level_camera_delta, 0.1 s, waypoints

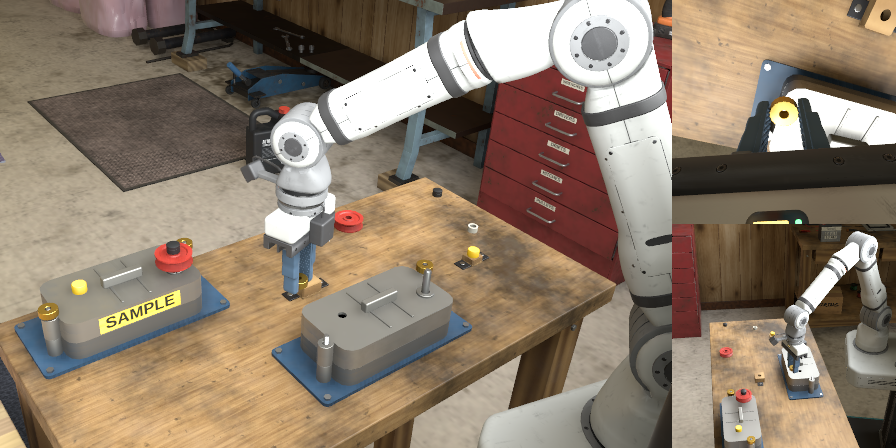R -19 612 866, 0 100 1, 51 -1 86, 27. Base. Camera 746, 3 51 86, 100 -6 0

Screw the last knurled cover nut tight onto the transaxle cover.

R532497452499474500495 B501500500
